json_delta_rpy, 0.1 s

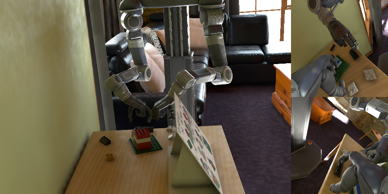R 310 -147 58, 0 0 -100, -15 99 0, 77, tips 15 0 124, 24 92 125, 6 93 125, -10 40 66, -22 39 59. L 397 -7 89, 1 0 -100, -12 99 0, 26, tips 17 -18 107, 16 -75 108, 6 -43 74, -10 -40 66, -21 -39 59. Base. Camera 2005 336 777, -92 -24 -32, -23 97 -8

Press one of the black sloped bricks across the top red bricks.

{"right": {"position": {"x": 5.7, "y": 11.4, "z": -4.2}, "grip": 0.81}, "left": {"position": {"x": -13.1, "y": 21.9, "z": -5.1}, "rotation": {"roll": -0.1, "pitch": 0.0, "yaw": -4.2}}}
